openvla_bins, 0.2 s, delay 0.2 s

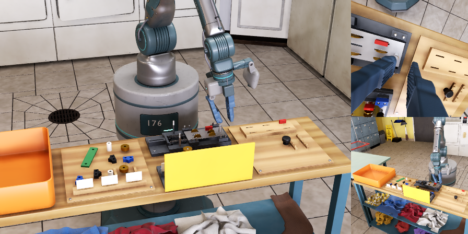R 173 0 1734, 16 85 51, 95 -27 14, 25. Base. Camera 1725, 0 -87 -48

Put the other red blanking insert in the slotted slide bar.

170 120 142 128 128 131 70 128 128 128
